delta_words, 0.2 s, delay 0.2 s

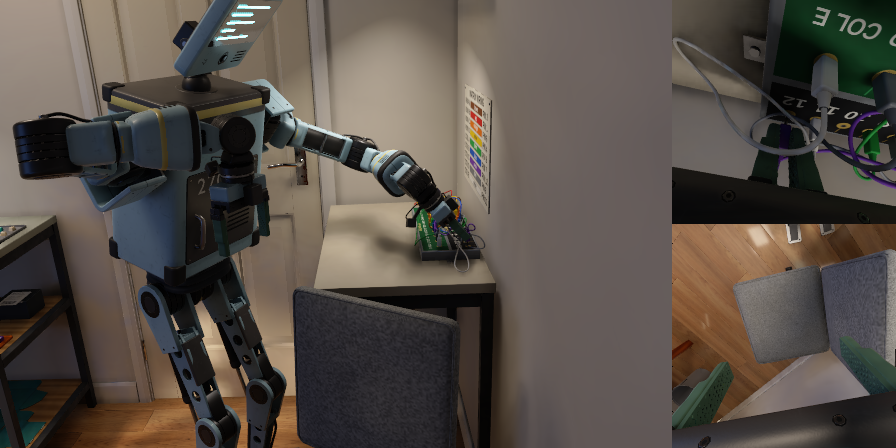R -202 390 1097, 0 100 0, 53 0 85, 110. L 320 575 1553, 65 76 -3, 4 0 100, 11. Base. Camera 637, -2 32 95, 100 6 0

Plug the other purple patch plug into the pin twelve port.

R down 1 L left 4 down 2 near 3 tipaway 0 close 11
